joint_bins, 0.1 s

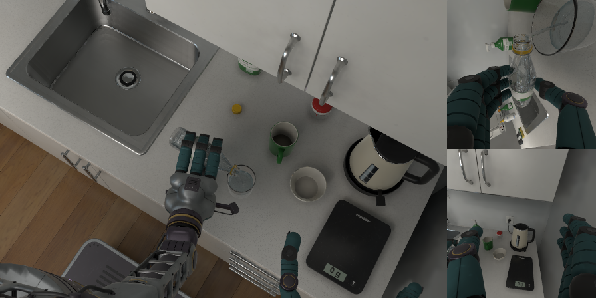R joints 77 8 5 141 102 77 -87, 496 -548 1338, 100 6 -7, 7 -99 11, 202, tips 0 -119 232, 37 116 235, 0 116 235, -37 116 235. L joints -77 81 -32 115 90 -40 -10, 644 -109 1026, 83 34 -44, -43 -11 -89, 54, tips 0 44 231, 37 -33 234, 0 -38 234, -37 -38 235. Torso joints 242. Camera 282 -402 2330, 29 18 -94, 52 -86 0

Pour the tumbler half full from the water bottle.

128 128 128 128 128 128 128 255 128 128 128 128 128 128 128 128 128 128 128 128 129 127 127 132 111 132 154 50 128 128 128 128 128 128 128 128 128 128 128 128 128
